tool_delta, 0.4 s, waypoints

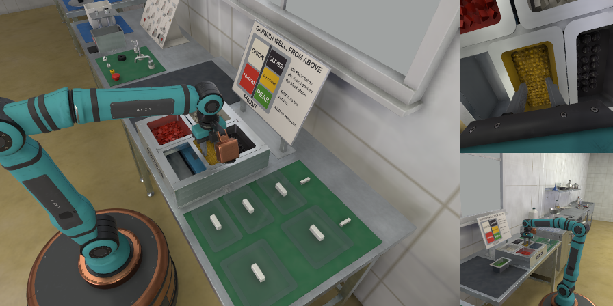R -72 788 784, 0 100 0, 86 0 50, 38. Base. Camera 887, 0 72 70, 100 0 0

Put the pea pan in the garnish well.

R538502466500500500500 B500500500
